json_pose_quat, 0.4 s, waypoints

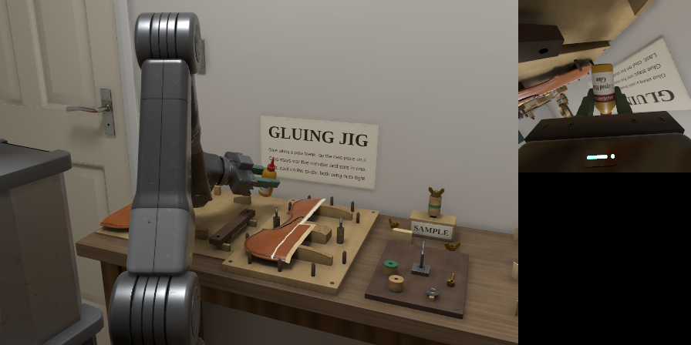R 616 112 103, 83 -49 -28, 56 72 40, 34. Base. Camera -416 -460 507, 82 48 -31, 50 -86 -1
{"arm": {"position": [0.616, 0.112, 0.103], "rotation": [0.599, 0.370, 0.710, -0.033], "gripper": 0.034}, "base": [0.000, 0.000, 0.000]}

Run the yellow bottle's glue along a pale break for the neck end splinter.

{"arm": {"position": [0.555, 0.052, 0.124], "rotation": [0.579, 0.651, 0.478, 0.112], "gripper": 0.029}}
